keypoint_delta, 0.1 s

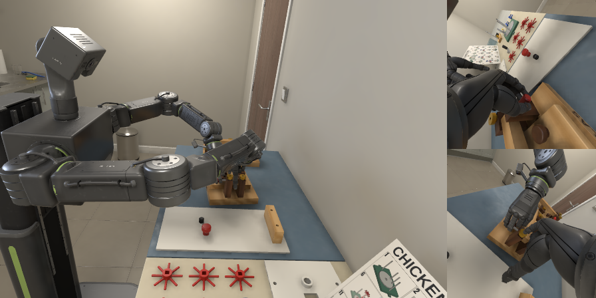R 76 457 772, -1 100 0, -17 0 99, 61, tips 13 -11 103, 13 89 104, 5 37 62, -9 34 55, -18 33 50. L 27 515 856, 26 96 4, -12 0 99, 12, tips 13 -26 105, 20 -51 105, 4 -50 105, -9 -36 47, -18 -35 43. Base. Camera 1469, 4 41 91, 100 -10 0

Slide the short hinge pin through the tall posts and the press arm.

R488506495508499514516500487t500512502i500489502m500500500r500500500l501500500 L500500500502500488499500512t500490498i499505498m500505498r500501500l500500500 B500500500
